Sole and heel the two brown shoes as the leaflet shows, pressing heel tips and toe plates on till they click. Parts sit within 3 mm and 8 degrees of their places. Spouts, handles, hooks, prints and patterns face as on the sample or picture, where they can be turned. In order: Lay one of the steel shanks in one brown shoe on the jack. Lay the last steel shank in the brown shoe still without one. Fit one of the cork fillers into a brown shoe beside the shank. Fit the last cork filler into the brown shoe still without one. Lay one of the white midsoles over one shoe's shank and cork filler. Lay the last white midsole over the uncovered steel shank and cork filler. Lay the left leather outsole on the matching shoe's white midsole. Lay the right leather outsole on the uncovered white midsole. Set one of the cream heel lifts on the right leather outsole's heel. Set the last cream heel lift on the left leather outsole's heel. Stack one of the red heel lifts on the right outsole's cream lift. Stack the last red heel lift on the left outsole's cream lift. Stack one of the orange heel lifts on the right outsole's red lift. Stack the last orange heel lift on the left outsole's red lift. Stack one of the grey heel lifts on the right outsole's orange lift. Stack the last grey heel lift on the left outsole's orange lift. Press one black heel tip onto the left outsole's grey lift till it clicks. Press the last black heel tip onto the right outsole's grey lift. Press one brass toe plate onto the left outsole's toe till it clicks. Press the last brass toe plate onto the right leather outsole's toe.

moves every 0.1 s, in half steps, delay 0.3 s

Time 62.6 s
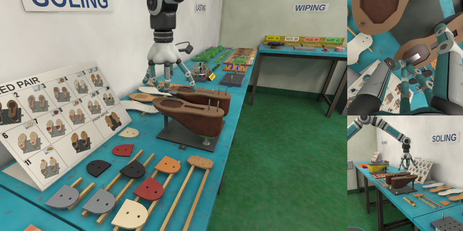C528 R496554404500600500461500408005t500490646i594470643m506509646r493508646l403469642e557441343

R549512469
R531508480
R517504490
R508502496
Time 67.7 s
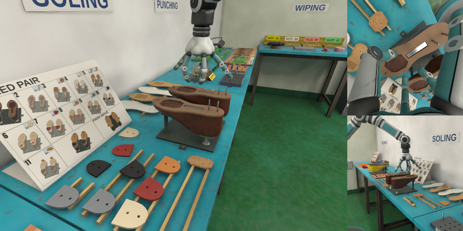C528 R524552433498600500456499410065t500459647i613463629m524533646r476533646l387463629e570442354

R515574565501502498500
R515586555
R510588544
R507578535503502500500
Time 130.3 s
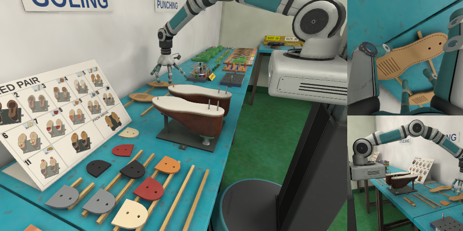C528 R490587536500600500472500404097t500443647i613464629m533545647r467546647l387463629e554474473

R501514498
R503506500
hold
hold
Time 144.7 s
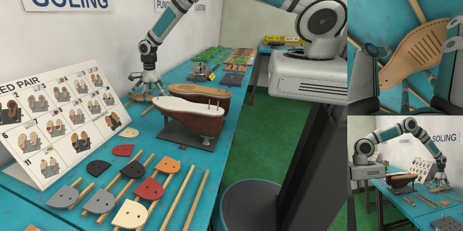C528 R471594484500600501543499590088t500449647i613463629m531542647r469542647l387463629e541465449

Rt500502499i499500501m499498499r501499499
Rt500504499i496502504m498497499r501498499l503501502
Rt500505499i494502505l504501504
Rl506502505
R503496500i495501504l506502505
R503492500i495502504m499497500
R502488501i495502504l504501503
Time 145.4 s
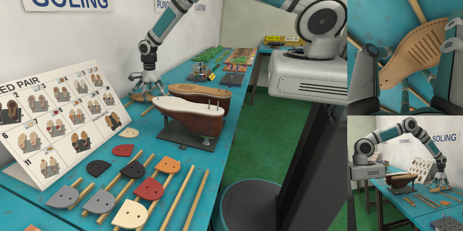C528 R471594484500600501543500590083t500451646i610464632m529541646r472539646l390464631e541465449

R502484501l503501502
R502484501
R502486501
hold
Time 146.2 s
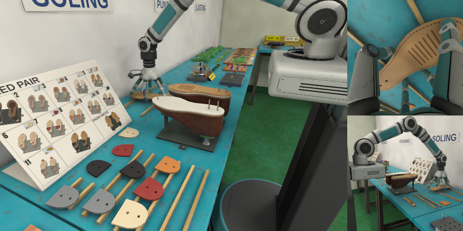C528 R471591484500600501543499590083t500451646i602467638m529541647r472539646l398467638e542463449

R504492498
R503484495m500496499r500497500l501500501
R506470487
R511458481
R515440472499502502500
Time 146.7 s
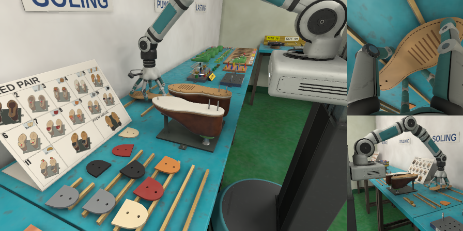C528 R471590483500600501543499590083t500451646i602467638m529541647r472539646l398467638e542463448

R520426465
R522416459500502500500
R524412453
R524416449500502500500
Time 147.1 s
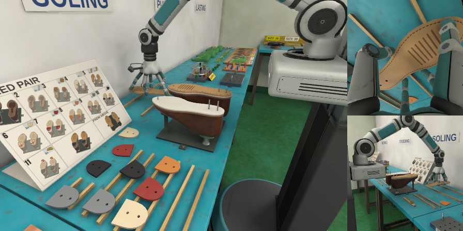C528 R473580478499600500544500590082t500451646i602467638m529540646r472539646l399467638e545455445

R528422446
R530432440500502500500
R533444435
R536458428498502499500
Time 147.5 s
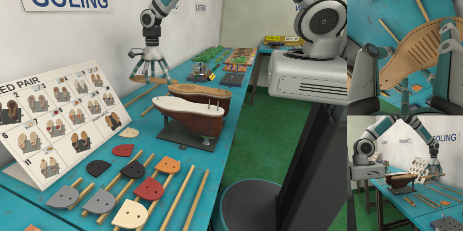C528 R478563468499600501545500589082t500451646i602467638m529540646r472539646l399467638e554441438

R538470422498504499500
R541480414500504500500
R544488411
R545492409500502500500
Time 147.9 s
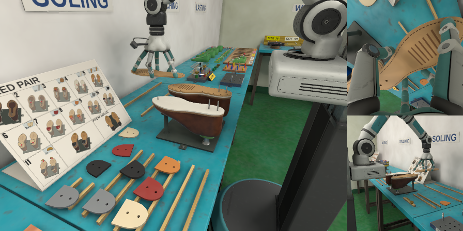C528 R485552453499600501546500589082t500451646i602467638m529540646r472539646l399467638e564431429

R546496407500504500500
R547498406500504500500
R547498406498504499500
R545498405
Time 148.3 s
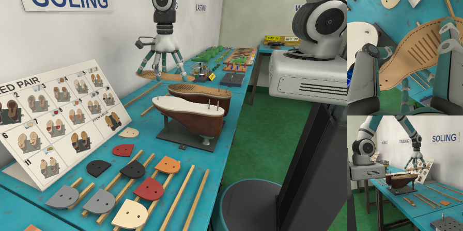C528 R494550433499600502548499588082t500451646i602467638m529540646r472539646l399467638e573425421

R544500406500504500500
R542502412
R538502422499502502500
R532502437
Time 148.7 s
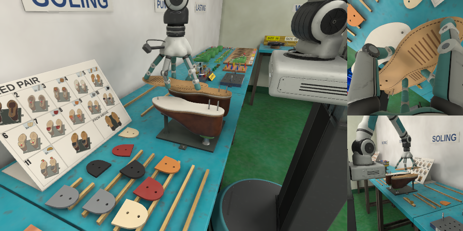C528 R503550413499600502551499586082t500451646i602467638m529540646r472539646l399467638e580421414

R526500452498502499500
R516500470
R510500485
R506500495
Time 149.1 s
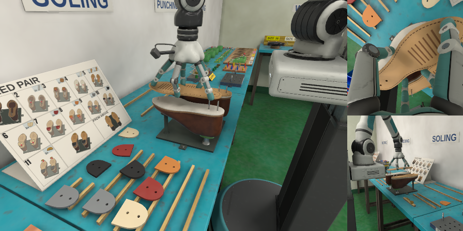C528 R510551397498600503552499585082t500451646i602467638m529540646r472539646l399467638e585419409

hold
hold
hold
hold
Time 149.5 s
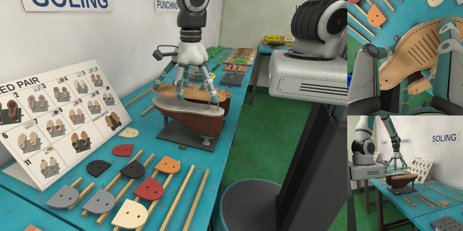C528 R512552394499600502553499585082t500451646i602467638m529540646r472539646l399467638e586419408

R502498501
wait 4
R503502502
R504506501
R504508501
R504510501
R503514502
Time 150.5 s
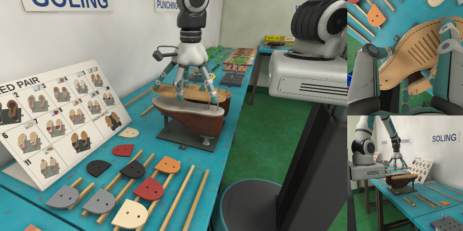C528 R512552394499600502553499585082t500451646i602467638m529540646r472539646l399467638e585419408

R502518501
R502524501499500502500r499497500
R502526501
R503522502
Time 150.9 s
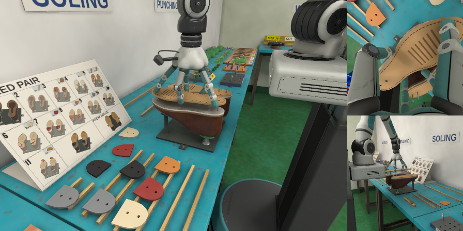C528 R513555394499600502553499585082t500451646i602467638m529540646r472539646l399467638e584420407

R502518501
R502512501
hold
R504500501
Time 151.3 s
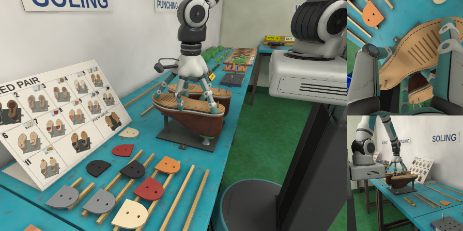C528 R512561394498600502553499585083t500450646i602467638m529540646r471539647l399467638e580421407

hold
hold
hold
R502500501t500502500m500499500r500499500
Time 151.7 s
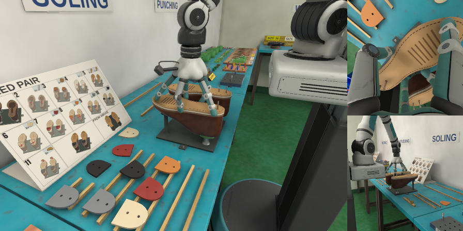C528 R512562394498600502553499585082t500450646i602467638m529540646r471539647l399467638e578422406

Rt500499500m500500501r500500501
Rm501500500r500501500
Rt500499500m501500500r499501500
Rt500499500m501501500
Rt500499500r498501500
Rt500496500m503504500r496504500
Rm503503500
Ri501500500m502502500r498503500l499500499
Ri505498496r499502500l494498496
Ri507497494r500501500l492497493
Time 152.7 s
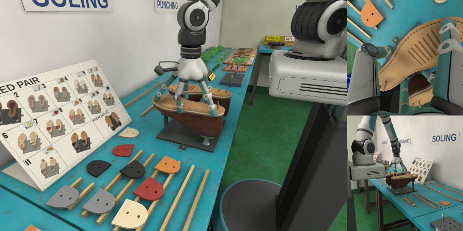C528 R512562394498600502553499585090t500447647i602467638m531543647r469542647l399467638e578422406

Ri504498496l491497493
hold
Rl496499497
hold
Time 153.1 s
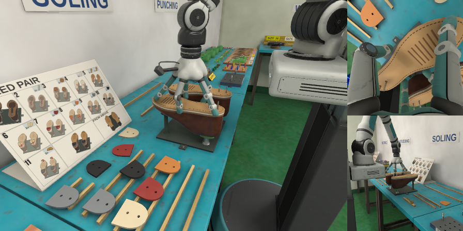C528 R512562394498600502553499585093t500445647i605466636m532544647r467544647l394465635e578422406

R502494501l499500499
R502490501
R503482502
R503476502
R503474500
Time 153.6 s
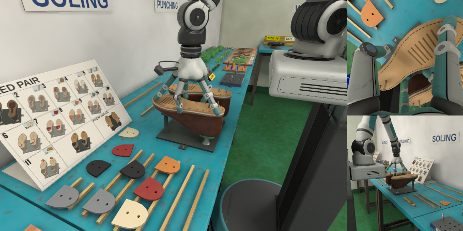C528 R512562394498600502553499585094t500445647i605466636m532544647r468544647l388463630e579422406

R503480500
R502486501
hold
hold
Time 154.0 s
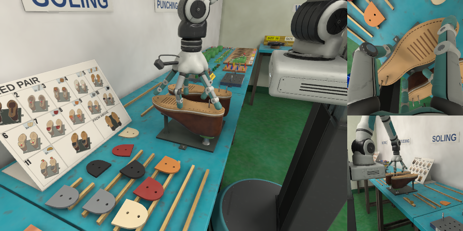C528 R513557394498600502553499585094t500445647i605466636m532544647r468544647l387463629e582421407

hold
Rt500498501i503499497m501502501r499502501l501501501
Rt500490502i498501501m506509502r494509502l507503506
Rt500479502i490504506m513518502r487519502l517505512
Rt500474501i484505509m517523500r483524500l523507515
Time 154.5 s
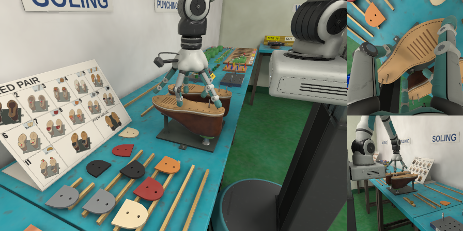C528 R512556394498600502553499585094t500445647i605466636m532544647r468544647l387463629e583420407

Rt500478499i487504506m515520498r485520498l520506512
Rt500487498i493502502
Rt500491497
Rt500494498
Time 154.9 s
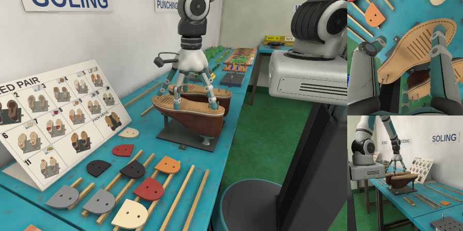C528 R512556394498600502553499585143t500421649i589471647m547564649r453565649l405469642e583420407

Rt500498499
R500496497500498500500t500509500i498501499m498498499r502498499l504502500
R498492489500494500500t500514501i494502500m496495500r504495500l507503500
R488490469500486500500t500512500i491503500m494493500r506493500l510503500
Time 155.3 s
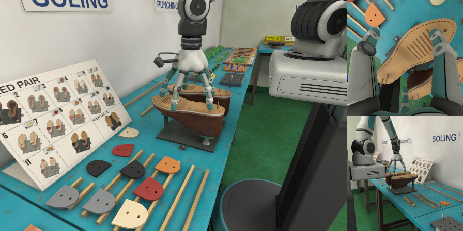C528 R512556394498600502553499585158t500409646i585472647m553572647r447572647l414472647e583420407

R475488445500474500500t500508500i491503500m494492500r506492500l510503500
R463492420500464500500t500506500i490503500m494491500r506491500l510503500
R456496403501456498500i490503500m494491500r506492500l510503500
R452504395498452499500t500504500i490503500m494491500r506492500l510503500
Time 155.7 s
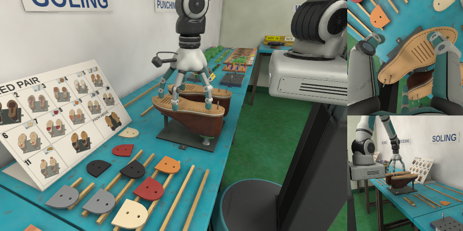C528 R510555389498600502546499589144t500423647i577475647m548566647r452566647l423475647e582420406

R452516395498452499500t500505500i490503500m493491500r506492500l510503500
R454528399498454499500t500506500i490503500m493491500r506492500l510503500
R456538400498454499500t500507500i490504500m493491500r506491500l510503500
R456548403497456500500t500508500i490504500m493491500r506491500l510503500
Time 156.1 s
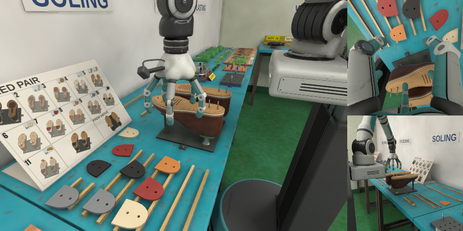C528 R500555368499600502515498599123t500429647i565478647m540555647r459556647l435479647e574425398

R458556404497456500500t500508500i490504500m493491500r506491500l511504500
R457560406497456500500t500508500i489503500m493491500r507491500l511504500
R457560406497456500500t500508500i489503500m494491500r507491500l511504500
R459556412499460502500t500509500i495502500m497495500r503496500l505502500
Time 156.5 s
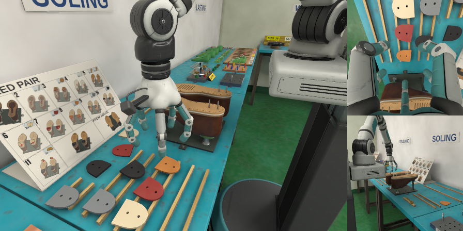C528 R490565346500600501481499598100t500438647i554483647m532545647r467546647l446482647e562436386

R463552420499464502500t500510499i495502499m497496499r503495499l506502499
R472540439497472500500t500510499i496501499r503497499
R483524461497482500500t500502500i494502499m497496499r503495499l505502499
R491510481499490502500t500508498i485505496m491488496r509488496l514505496
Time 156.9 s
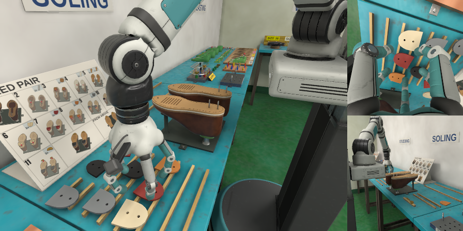C528 R481578326500600501452499587079t500448647i544486647m526536647r473538647l457486647e552454373

R499502494499496502500t500502500i499500500m500500501r500499500l500500501
Ri499500500m500500501r501499500l501500500
Rt500500501i507498502m505506502r496505502l493497502
hold
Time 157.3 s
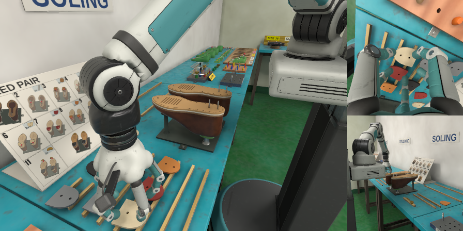C528 R477583319500600501441500581066t500455646i537488646m522531646r477532646l463488646e548464368

Rr498503501
Rm501501500
hold
hold
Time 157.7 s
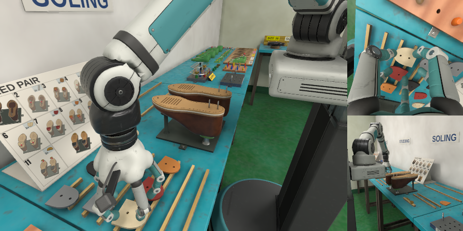C528 R477583318500600500441500581067t500457646i539487646m524533647r476533646l461487647e548464368

R503504500
R501514498
R500528500
R500536500500502500500
R500534500
R503526500
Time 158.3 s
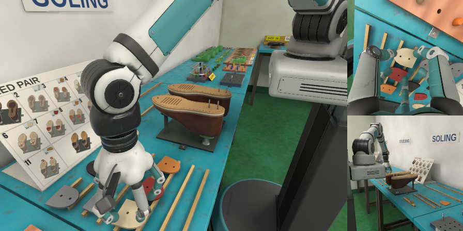C528 R477584318500600500441500581068t500458646i540487647m525534647r475534647l460487647e547465368

R504514501
R502506501
hold
hold
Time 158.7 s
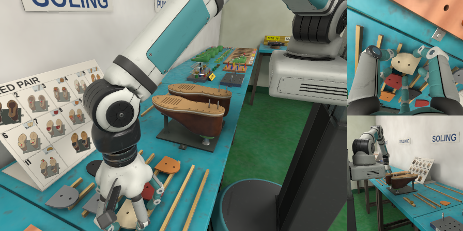C528 R477592318500600500442500581068t500458646i540487647m525534647r475534647l460487647e546470366

Rt500501500i498500500m499499500r501498500l502501500
Rt500504500i495501500m497496500r503496500l505502500
Rt500504500
Rt500504500i495502500m497496500r503496500l505502500
Rt500504500i495502500m497496500r503496500l505502500
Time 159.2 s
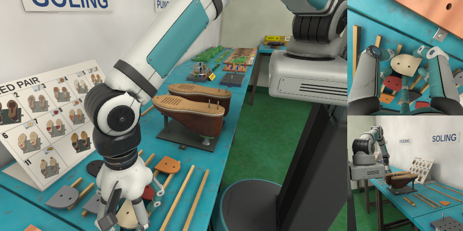C528 R477593318500600500442500581068t500458646i540487647m525534647r475534647l460487647e545471366

Rt500504500i500501500m499500500r503496500l501500500
Rt500502500r500500499
Rt500502499i494502498m496495498r503496498l507502498
Rt500503498i491503497m495492497r505494497l509503497
hold
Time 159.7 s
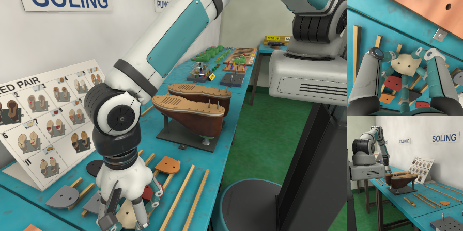C528 R477593318500600500442500581058t500463647i536488647m522531647r478529647l464488647e545471366

Rt500503499m496495498
R504498501
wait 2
R502496501
R502494501
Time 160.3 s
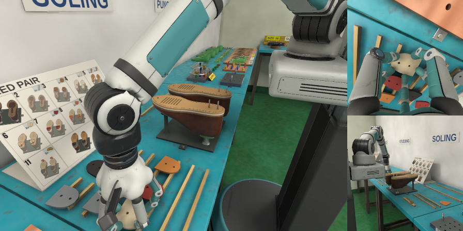C528 R477592318500600500442500581052t500467645i533489646m520528646r479528646l467489646e545471366

R502492501
R503490502
R503488502
R502486501
R503486500
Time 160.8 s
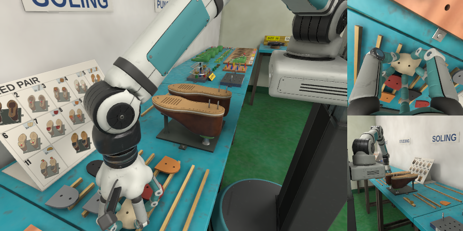C528 R477592318500600500442500581052t500467645i533488646m520528646r479527646l467489646e545470366

R503490500
hold
hold
hold
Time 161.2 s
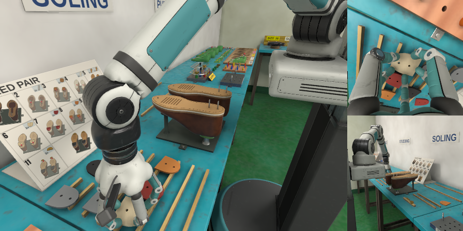C528 R477590318500600500442500581052t500467645i533488646m520528646r479527646l467489646e546469367

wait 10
R503496502
R505492506
R509488511
R521480522
R532470535500502500500
R540458551
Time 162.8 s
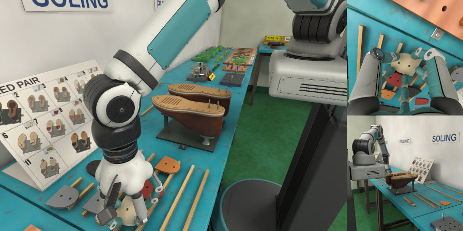C528 R477589318500600500442500581052t500467645i533488646m520528646r479527646l467489646e546468367

R551450563500502500500
R558442573500502500500
R565438578500504500500
R567436579
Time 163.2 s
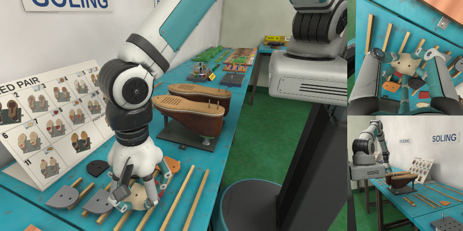C528 R483584325500600500442500582052t500467645i533488646m520528646r479527646l467489646e550458371

R565436581501504498500
R565436581
R565436581501502498500
R565438581501504498500
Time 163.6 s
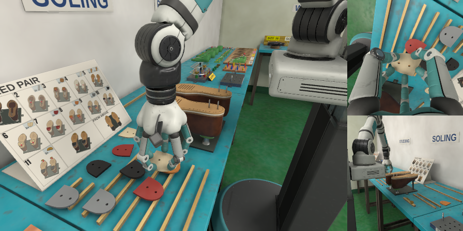C528 R495571341499600499444500583052t500467645i533488646m520528646r479527646l467489646e561439382

R565440581
R565446581501502498500
R565456581501502498500
R562470576501504498500
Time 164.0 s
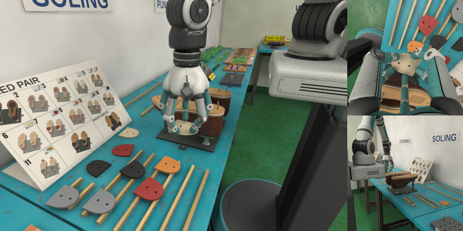C528 R509558358499600499446500584052t500467645i533488646m520528646r479527646l467489646e576425394

R555484568
R544496556
R534504541503502500500
R522506528
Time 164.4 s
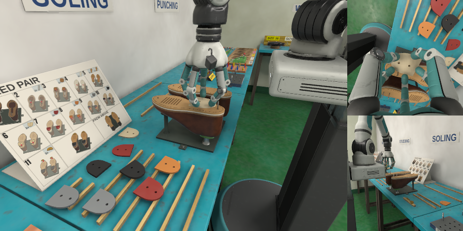C528 R523549375500600499448501586052t500467645i533488646m520528646r479527646l467489646e593417405

R513504516
R506502509500500500500
hold
hold
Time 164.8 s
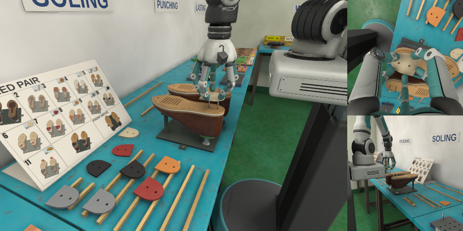C528 R530549384500600500449500586052t500467645i533488646m520528646r479527646l467489646e600416409

hold
hold
hold
hold
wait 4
